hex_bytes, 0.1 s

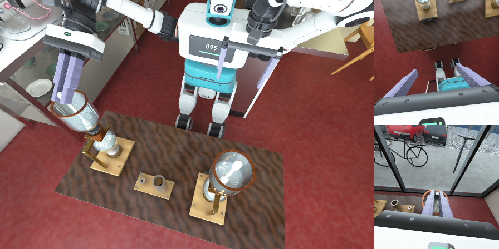R -310 335 274, -28 57 -77, -94 0 34, 14. L 185 403 422, 0 100 0, -96 0 29, 128. Base. Camera 721, 2 86 51, 100 -2 0

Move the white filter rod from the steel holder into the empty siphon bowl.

80080D800800800800932800800800800800800000800800800
